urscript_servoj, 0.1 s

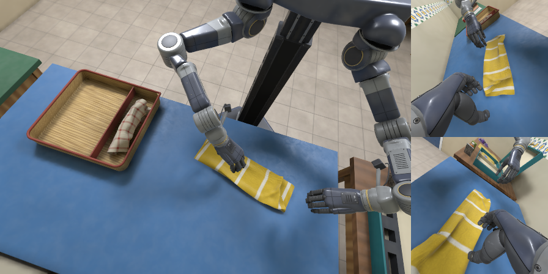R joints 44 77 -91 83 103 -60 -47, 508 -108 98, 0 0 -100, 20 98 0, 67, tips 15 6 124, 21 88 126, 4 88 125, -12 89 122, -27 87 110. L joints 43 68 -58 64 88 -90 -63, 561 230 141, 0 0 -100, -21 98 0, 50, tips 15 -14 125, 21 -80 125, 4 -80 125, -12 -80 122, -28 -82 109. Torso joints 540. Base. Camera 814 -169 817, -45 -7 -89, -32 94 9
servoj([0.7645, 1.3455, -1.5810, 1.4425, 1.8027, -1.0522, -0.8139]) # right
rq_move(76) # right
set_thumb([0.015, 0.006, 0.124]) # right
set_index([0.021, 0.088, 0.126]) # right
set_middle([0.004, 0.088, 0.125]) # right
set_ring([-0.012, 0.089, 0.122]) # right
set_little([-0.027, 0.087, 0.110]) # right
servoj([0.7428, 1.1784, -1.0053, 1.1125, 1.5429, -1.5755, -1.1057]) # left
rq_move(121) # left
set_thumb([0.015, -0.014, 0.125]) # left
set_index([0.021, -0.080, 0.125]) # left
set_middle([0.004, -0.080, 0.125]) # left
set_ring([-0.012, -0.080, 0.122]) # left
set_little([-0.028, -0.082, 0.109]) # left
set_torso([0.540])
set_base([0.000, 0.000, 0.0000])

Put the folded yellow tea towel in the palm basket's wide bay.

servoj([0.6667, 1.3127, -1.6241, 1.4244, 1.7417, -0.9656, -0.7402]) # right
set_thumb([0.015, 0.006, 0.125]) # right
set_little([-0.028, 0.090, 0.108]) # right
servoj([0.7431, 1.1776, -1.0055, 1.1128, 1.5426, -1.5751, -1.1060]) # left
rq_move(120) # left
set_little([-0.027, -0.082, 0.109]) # left
set_base([0.000, 0.000, -0.0001])
